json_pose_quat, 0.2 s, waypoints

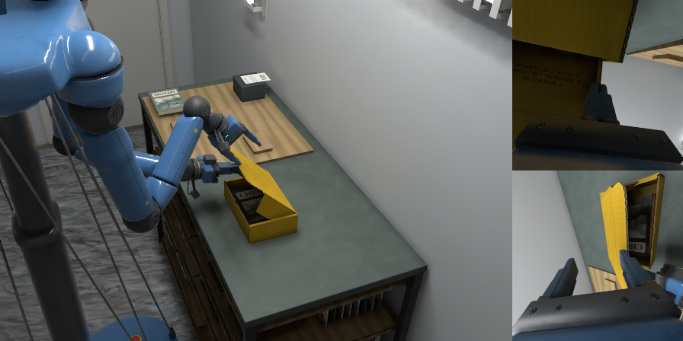R 494 -4 264, 64 0 -77, -77 0 -64, 72. L 496 107 126, 98 1 -22, -1 100 -2, 2. Base. Camera 22 -1282 1189, 30 75 -59, 93 -36 1
{"right": {"position": [0.494, -0.004, 0.264], "rotation": [0.241, -0.665, 0.664, -0.243], "gripper": 0.072}, "left": {"position": [0.496, 0.107, 0.126], "rotation": [0.626, -0.009, 0.780, -0.002], "gripper": 0.002}, "base": [0.000, 0.000, 0.000]}

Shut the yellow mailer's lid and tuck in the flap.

{"right": {"position": [0.495, -0.006, 0.264]}, "left": {"position": [0.496, 0.107, 0.124], "rotation": [0.622, -0.010, 0.783, -0.003], "gripper": 0.000}}
